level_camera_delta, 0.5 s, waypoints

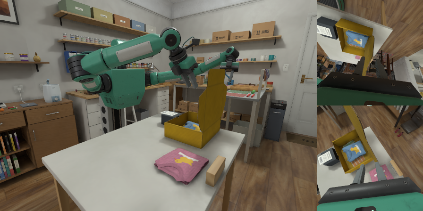R 141 71 639, 48 83 28, 51 0 -86, 31. L 449 77 992, -30 82 -48, 86 1 -52, 31. Base. Camera 401, 0 25 97, 100 0 0

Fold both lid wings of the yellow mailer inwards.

R534520483499457499500 L503518484499513500500 B500500500
